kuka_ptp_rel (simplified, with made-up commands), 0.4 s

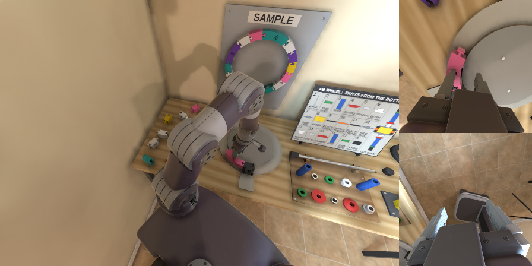R joints 55 10 23 134 1 12 9, 196 -383 835, 0 0 -100, -90 -43 0, 94. L joints -7 28 32 98 0 23 89, 423 144 779, 0 0 -100, 99 -13 0, 46. Torso joints 624. Base. Head 40 54. Camera -4 46 1490, 45 38 -81, 64 -77 0

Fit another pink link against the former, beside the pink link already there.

R: PTP_REL {A1 -0.03, A2 -0.06, A3 -0.04, A4 0.03, A5 -0.04, A6 0.07, A7 0.07}
L: PTP_REL {A1 0.06, A2 1.32, A3 0.38, A4 -0.78, A5 0.04, A6 -0.91, A7 -0.10}
L: GRIP(46.7)
